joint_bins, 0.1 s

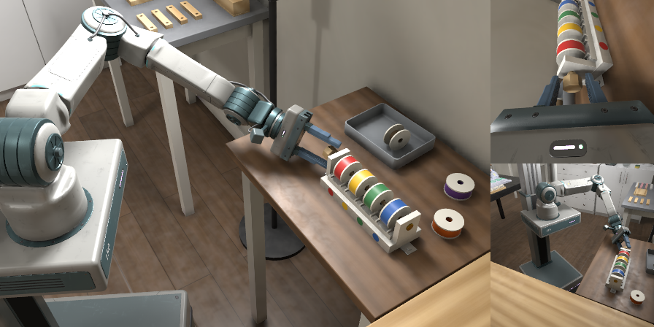R joints -83 86 -67 111 -57 10 40, 627 138 837, 82 -53 -24, -39 -20 -90, 43. Torso joints 464. Camera 439 -684 1591, 0 73 -68, 100 -5 -4

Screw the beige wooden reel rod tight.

143 105 148 122 130 146 83 100 129
